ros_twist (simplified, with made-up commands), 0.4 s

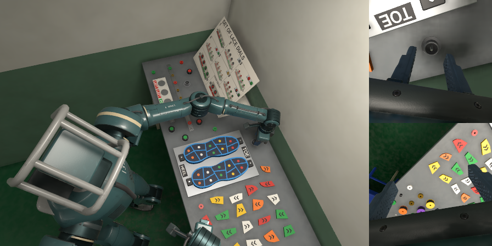R 404 -104 308, 0 0 -100, 0 100 0, 110. L 603 426 57, -1 1 -100, -1 100 1, 44. Base. Camera 344 -135 1156, -8 45 -89, 97 23 3

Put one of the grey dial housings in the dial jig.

right_twist: {linear: {x: 0.000, y: 0.000, z: 0.000}, angular: {x: 0.00, y: 0.00, z: 0.00}}
right_gripper: {position: 0.110}
left_twist: {linear: {x: 0.002, y: 0.002, z: -0.003}, angular: {x: 0.00, y: 0.00, z: 0.00}}
left_gripper: {position: 0.037}
cmd_vel: {linear: {x: 0.000, y: 0.000}, angular: {z: 0.000}}
